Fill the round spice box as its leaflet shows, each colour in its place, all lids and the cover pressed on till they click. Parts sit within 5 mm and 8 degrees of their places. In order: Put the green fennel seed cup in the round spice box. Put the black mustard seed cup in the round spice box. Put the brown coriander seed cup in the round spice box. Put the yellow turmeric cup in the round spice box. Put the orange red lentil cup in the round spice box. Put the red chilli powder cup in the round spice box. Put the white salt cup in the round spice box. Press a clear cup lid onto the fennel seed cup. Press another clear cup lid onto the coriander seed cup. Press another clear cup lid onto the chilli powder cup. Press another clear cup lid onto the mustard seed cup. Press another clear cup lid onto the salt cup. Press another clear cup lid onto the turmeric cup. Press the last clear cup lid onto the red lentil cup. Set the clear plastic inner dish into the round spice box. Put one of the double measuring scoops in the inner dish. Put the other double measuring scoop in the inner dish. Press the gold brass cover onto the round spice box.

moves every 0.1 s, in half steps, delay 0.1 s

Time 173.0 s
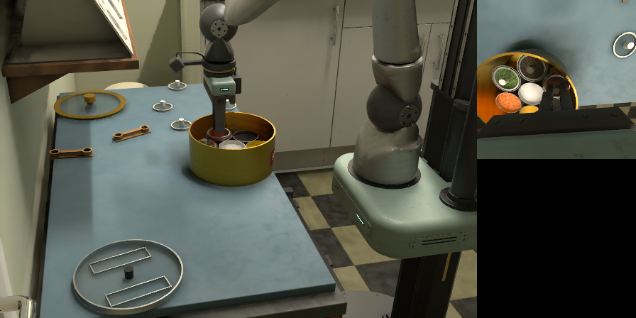C529 R496637534500600500479500598011e572530536

R500514500
R500512500
R500512500
hold
R500506500
R500500500
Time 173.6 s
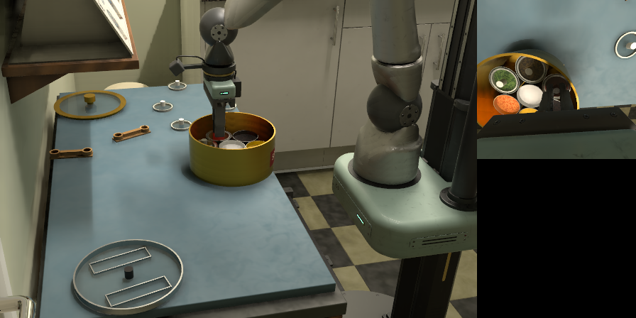C529 R496638534500600500480500598011e571530536

R500492500
R500488500
R500490500
hold
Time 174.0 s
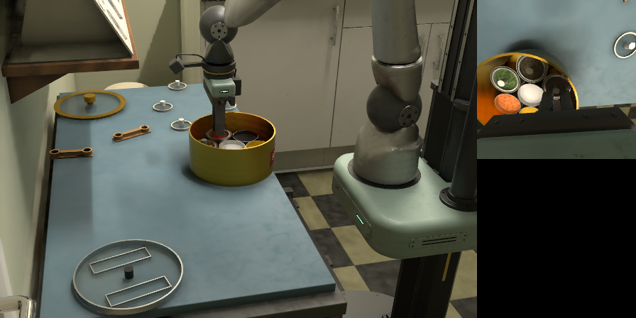C529 R496637534500600500479500598011e572530536

hold
hold
R500504500
R500510500
R500510500
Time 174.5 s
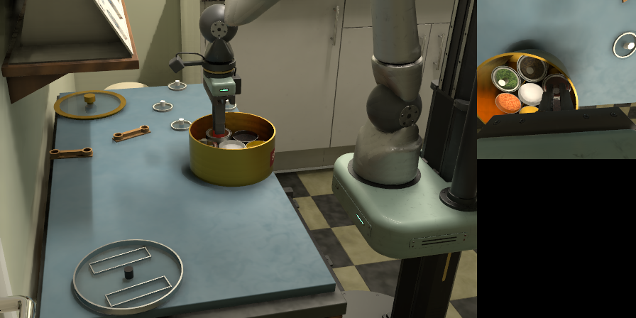C529 R496637534500600500479500598011e572530536

R500506500500500500514
R500502500500500500510
hold
hold
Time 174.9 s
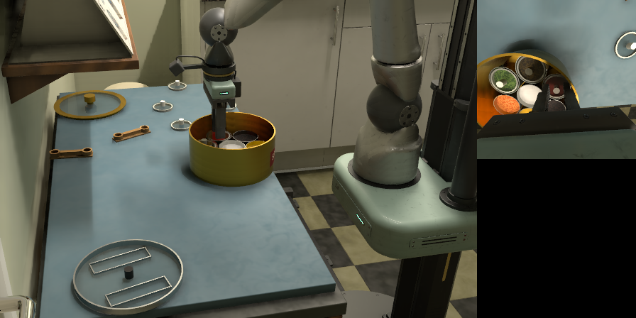C529 R496638534500600500480500598021e571530536

hold
hold
R502476499
R502454499
R497442507
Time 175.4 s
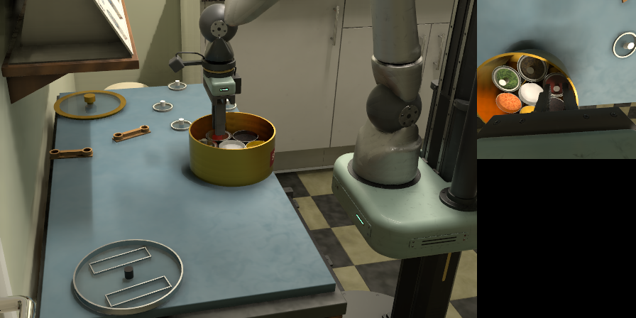C529 R496633534500600500479500598021e574530537

R485442521
R470460543
R459486564500500500509
R450510576
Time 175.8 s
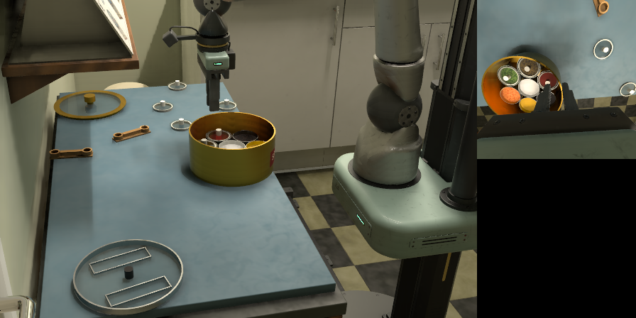C529 R490624543500600500479500598030e573530538

R448526580e431516490
R448540577
R451544571
R458544562
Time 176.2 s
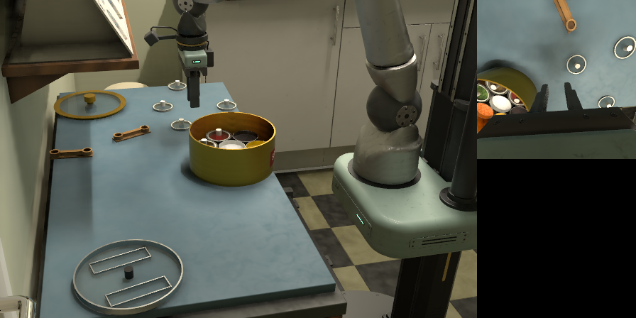C529 R478632560500600500480500598030e556534537

R466540548
R477530532
R487520517
R496510505
